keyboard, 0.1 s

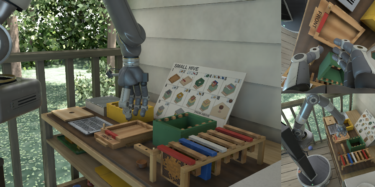R -30 311 1037, 1 100 2, 44 -3 90, 30, tips 0 -27 176, 30 25 178, 0 25 178, -30 25 178. Base. Camera 445, 0 23 97, 100 0 0

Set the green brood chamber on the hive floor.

> d12 r2 s1 q4
